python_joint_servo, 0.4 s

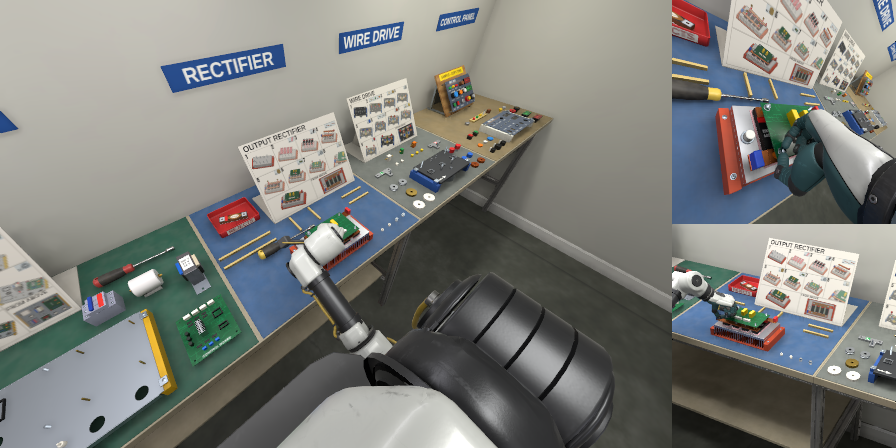R joints -1 2 112 -25 -79 40, 420 -319 80, 6 -6 -100, 74 -66 9, 0, tips 17 34 106, 19 56 109, 7 44 69, -10 41 62, -22 40 56. Torso joints 447. Base. Head -40 48. Camera 51 -55 699, 51 -43 -74, -64 -77 0
arm.servo_j([-0.011, 0.041, 1.950, -0.440, -1.380, 0.697])
arm.gripper.move(0.000)
arm.move_thumb(0.017, 0.034, 0.106)
arm.move_index(0.019, 0.056, 0.109)
arm.move_middle(0.007, 0.044, 0.069)
arm.move_ring(-0.010, 0.041, 0.062)
arm.move_little(-0.022, 0.040, 0.056)
torso.move(0.447)
base.move(0.000, 0.000, 0.000)
head.move(-0.696, 0.835)

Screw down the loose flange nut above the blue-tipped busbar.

arm.servo_j([-0.011, 0.039, 1.949, -0.442, -1.379, 0.696])
arm.gripper.move(0.006)
arm.move_thumb(0.016, 0.029, 0.106)
arm.move_index(0.018, 0.060, 0.109)
arm.move_little(-0.022, 0.040, 0.055)
